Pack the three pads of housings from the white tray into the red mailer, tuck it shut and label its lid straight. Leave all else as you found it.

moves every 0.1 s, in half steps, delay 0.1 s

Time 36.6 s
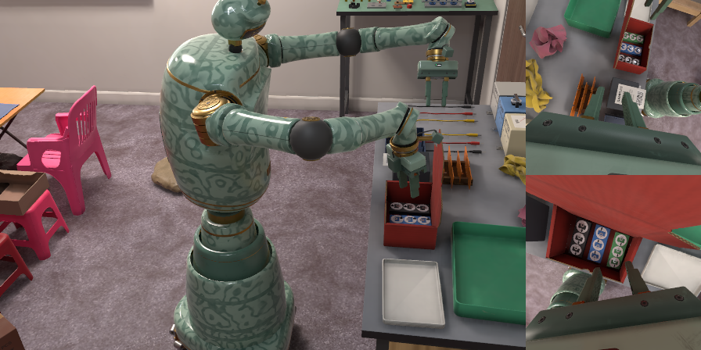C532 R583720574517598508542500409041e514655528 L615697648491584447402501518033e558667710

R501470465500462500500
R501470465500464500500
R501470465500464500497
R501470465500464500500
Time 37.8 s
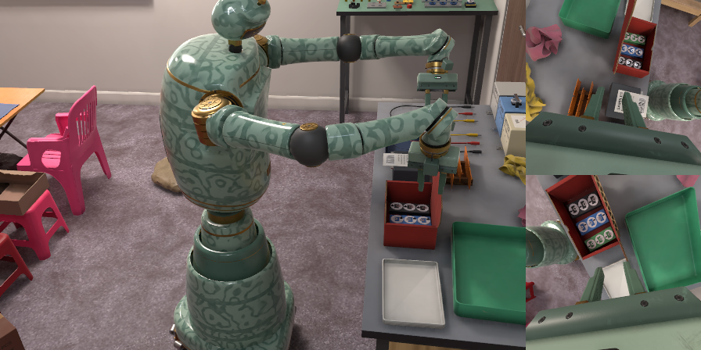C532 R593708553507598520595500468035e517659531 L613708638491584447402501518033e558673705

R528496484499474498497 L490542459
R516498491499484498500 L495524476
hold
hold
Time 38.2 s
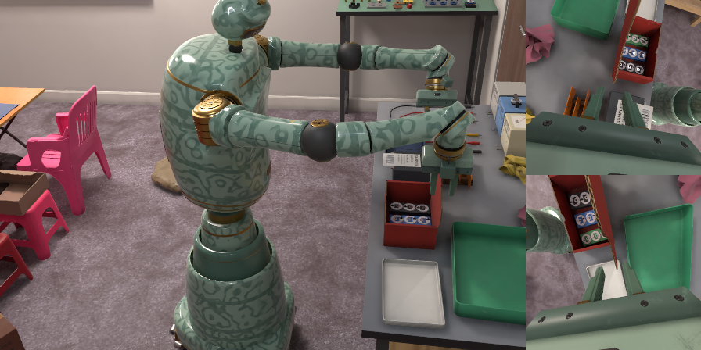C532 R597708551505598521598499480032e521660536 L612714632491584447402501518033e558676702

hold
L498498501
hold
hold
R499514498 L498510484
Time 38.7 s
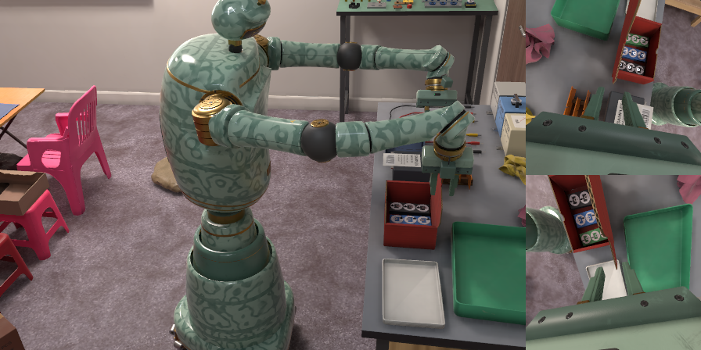C532 R597708551505598521598499480032e521660536 L612714632491584447402501518033e558676702

R501532497500502500500 L496522469
R502542499 L494530466500502500500
R502538504e505512502 L495532472
R501534508 L495530478
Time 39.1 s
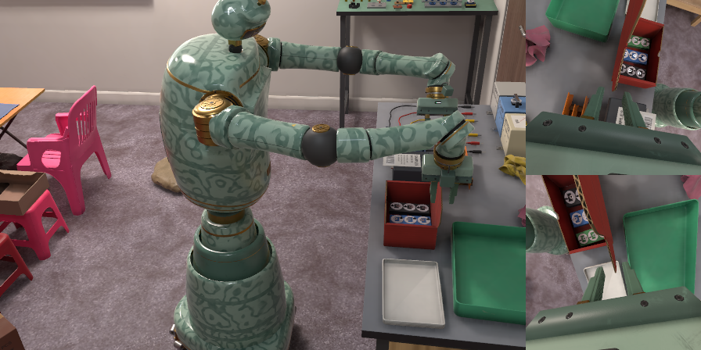C532 R597715551505598520598499479032e521663536 L612720626490584447402501518033e557678696

R501530508 L495528483
R500520504 L498518490
L498506494
hold
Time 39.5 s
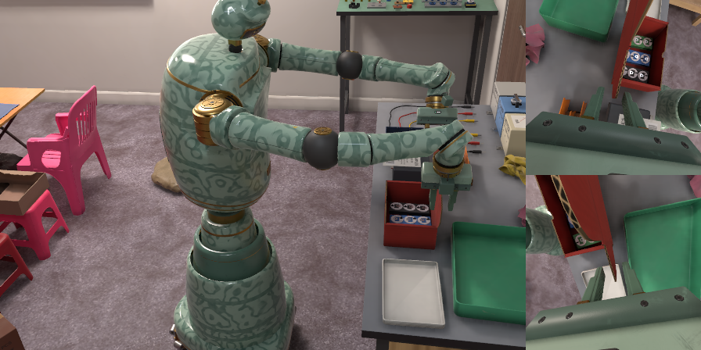C532 R598720552505598520598499479032e522665536 L611724623491584447402501518033e557680693

hold
hold
R498498501500500500468 L500498500500500500467
R498498501
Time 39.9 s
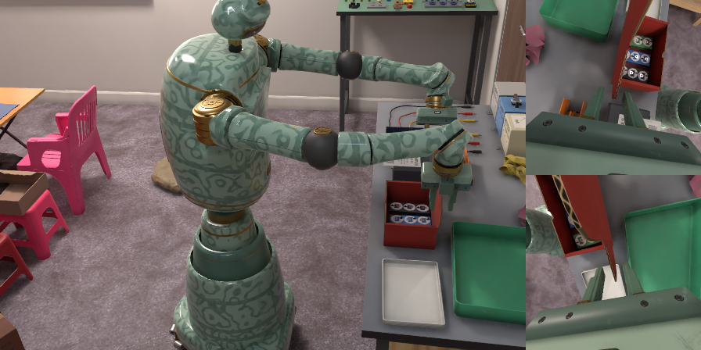C532 R598720552505598520598499479027e522665536 L611724623491584447402501518033e557680693

hold
hold
hold
hold
R496500502500508500500 L496498502500490500500e502498525
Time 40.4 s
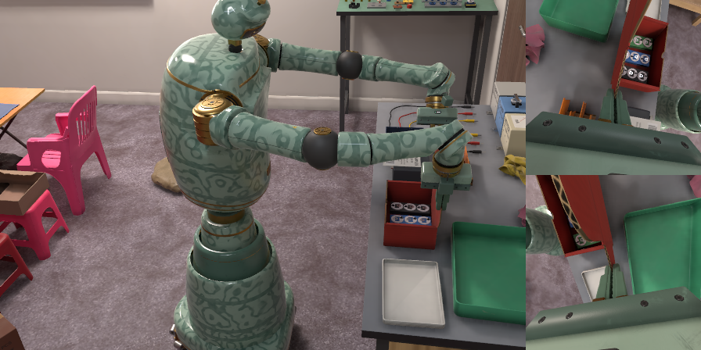C532 R598720552506598520598499479002e522665536 L611724623490584447402501519002e557680693

R492500501500518500500 L490500502500482500500e501502545
R486500503500528500500 L484500502500472500500
R483502505500536500500 L479500502500466500500
R483502507500540500500 L477500501498462501500
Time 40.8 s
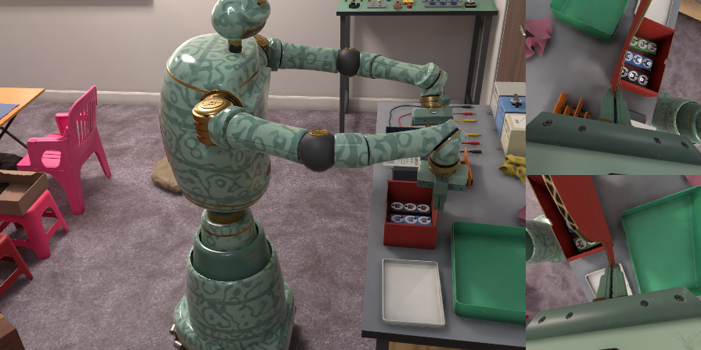C532 R595719553509598519592499461002e518664531 L608724624501584446400501500002e557681704

R483502507500540500500 L478500498498462501500
R486502508500538500500 L480500498499462503500
R486502508498538501500 L479500496499462503500
R487502510498540501500 L480500493501462502500
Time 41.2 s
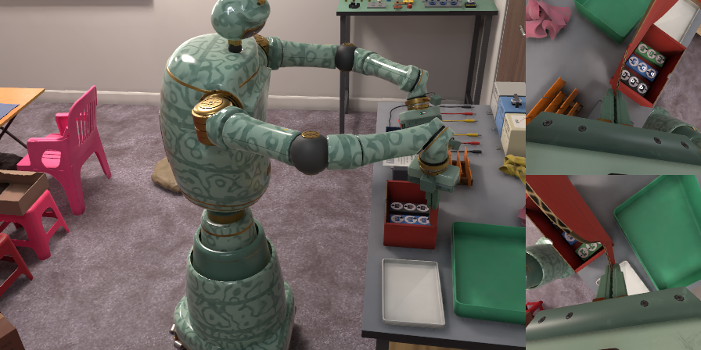C532 R593719554515598516578499437002e514662527 L604724623517583448404501472002e556680712

R487502510498540501500e491480493 L480500493501462502500
R487502510498540501500 L480500493501462502500
R489502511498538501500 L481500491501462502500
R489502511498538501500 L481500491501460502500
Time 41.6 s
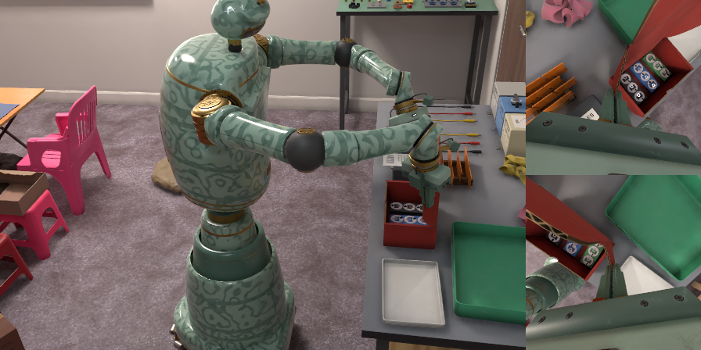C532 R590719557519598512557499418002e512659525 L600724622531583454416501446002e556677713

R491502510498540501500 L482500488501462502500
R489504511497540499500 L482500488501462502500
R490504513498538496500 L482502488499462498500
R488506514497538493500 L479504487498462494500
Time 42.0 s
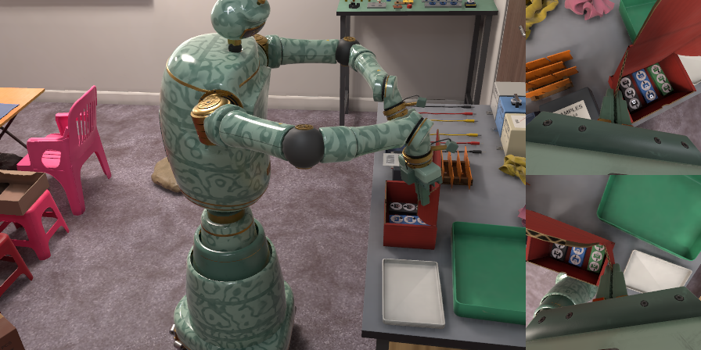C532 R588719560522597507531499405002e510656524 L597724619544582464434502425002e557675709

R486506512496536491500 L479504487497464493500
R486506512498536490500 L481506486497464493500
R488508512499536487500 L481506486494464492500
R486510512498534484500 L480510489493466488500
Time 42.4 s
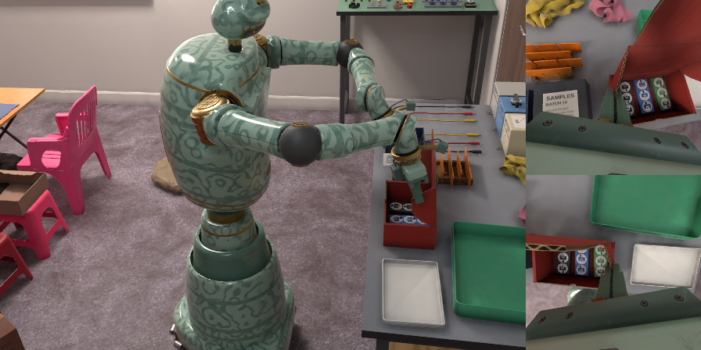C532 R586720563531595500505498400002e508654523 L593725616558578474456503410002e558675702

R484512513498532479500e491488495 L480514489492468482500e498510460
R483514511497530473500 L481516491491472478500
R481516512497526471500 L482518492490474476500
R480518510498522468500 L481520495489478474500
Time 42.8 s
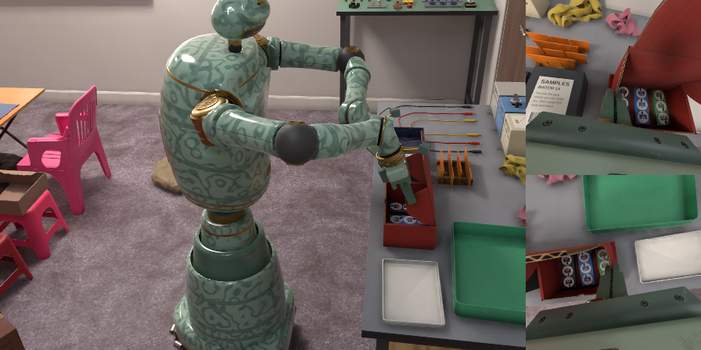C532 R582723566546588492484499401002e506653521 L589728614574565483476501403002e557679693

R480520508496516465500 L481522497488484470500
R481522506494508464500 L483524501490492465500
R481524506491502463500 L486526503492496464500e487544484
R483522505493500466500 L488526503493498468500
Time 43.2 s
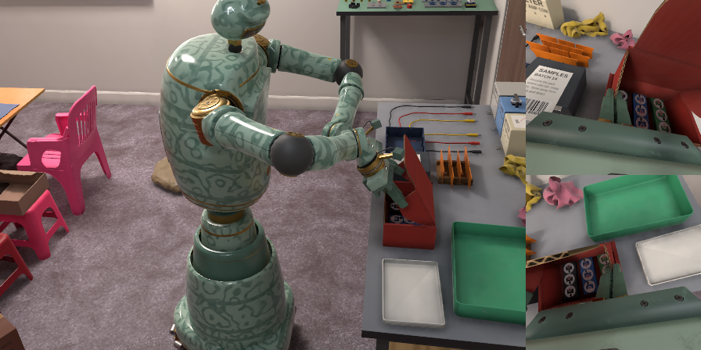C532 R578728567566574487478502402002e504660518 L586733614588544484483498402002e554688689

R488518503493502473520 L490520502494500474500e484544493
R494510500496502484500 L494512502496500484500e489534500
L496506502
hold
